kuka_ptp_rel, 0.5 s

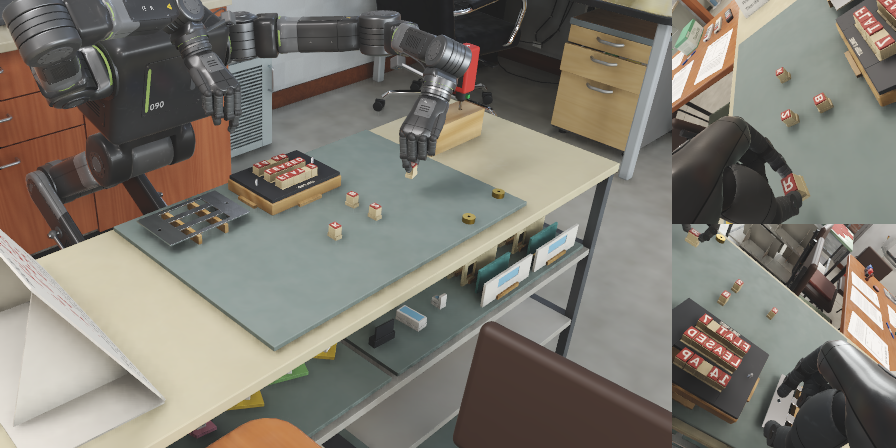R joints 144 28 -89 134 92 -90 106, 370 -47 162, 1 1 -100, 100 0 1, 14, tips 15 26 124, 16 68 126, 6 43 74, -10 40 66, -21 39 59. L joints 112 43 -88 68 119 -75 -51, 630 225 85, 0 4 -100, -26 96 4, 5, tips 15 -32 124, 16 -60 125, 7 -44 65, -10 -41 58, -21 -40 52. Torso joints 125. Base. Camera 1498 -897 793, -59 62 -52, 70 71 4

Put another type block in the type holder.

R: PTP_REL {A1 0.27, A2 0.45, A3 0.25, A4 0.15, A5 0.35, A6 -0.13, A7 -0.29}
R: GRIP(14.8)
L: PTP_REL {A1 1.86, A2 -4.49, A3 3.96, A4 13.60, A5 6.92, A6 -19.70, A7 -24.02}
L: GRIP(0.0)
L: SET_middle({middle_x 0.0, middle_y -1.0, middle_z -0.3})
L: SET_ring({ring_x -0.9, ring_y -0.8, ring_z -1.8})
